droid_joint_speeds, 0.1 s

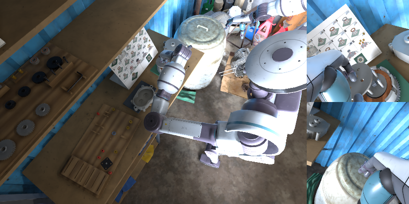R joints 62 140 -78 133 66 -11 48, 299 -653 151, -1 0 -100, 94 -35 0, 119, tips 21 -14 152, 30 130 154, 6 130 155. L joints 91 11 -72 109 29 -100 69, 653 -194 118, 5 2 -100, -98 18 -4, 20, tips 23 -30 134, 25 -85 136, 9 -56 80. Torso joints 447. Base. Camera 324 556 1185, 23 -37 -90, -89 -44 -5

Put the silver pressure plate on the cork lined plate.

[0.02, 0.00, 0.01, 0.01, -0.01, -0.03, 0.01, 0.00, 0.000, 0.000, 0.000, 0.000, 0.000, 0.000, 0.000, 0.000, 0.000, -0.06, -0.14, -0.07, -0.12, -0.10, 0.03, 0.04, 0.96, 0.000, 0.000, 0.000, 0.000, 0.000, 0.000, 0.000, 0.000, 0.000, 0.000, 0.000, 0.000, 0.00]
